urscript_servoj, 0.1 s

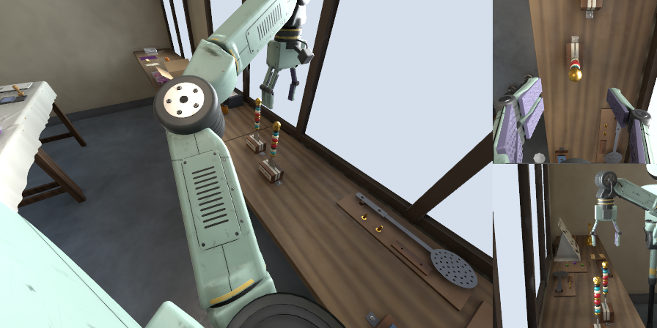R joints -58 117 74 62 71 115 108, 742 216 1113, 0 0 -100, 86 -51 0, 80. Torso joints 602. Base. Camera 228 41 1337, 64 36 -68, 49 -87 0
servoj([-1.0136, 2.0454, 1.2938, 1.0803, 1.2415, 2.0138, 1.8904])
rq_move(86)
set_torso([0.602])
set_base([0.000, 0.000, 0.0000])

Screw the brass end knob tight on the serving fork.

servoj([-1.0102, 2.0476, 1.2962, 1.0758, 1.2408, 2.0143, 1.8915])
